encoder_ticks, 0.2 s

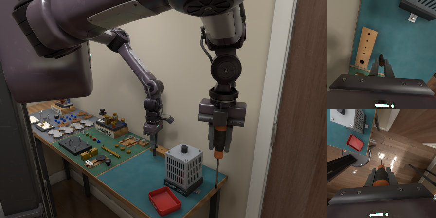R joints 112 53 -123 114 -71 6 97, 433 -246 331, 0 0 -100, 77 -63 0, 29. L joints 71 45 -121 92 -45 -15 -93, 397 248 79, 1 0 -100, -73 -68 0, 15. Torso joints 940. Base. Camera 116 -721 647, 30 88 -36, 94 -33 -1
3328,2656,650,3349,1238,2117,3157,29,2859,2564,673,3092,1532,1882,992,15,940,0,0,2048

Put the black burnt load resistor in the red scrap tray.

3328,2657,650,3349,1238,2117,3157,0,2849,2588,736,3147,1485,1854,1200,0,940,0,0,2048
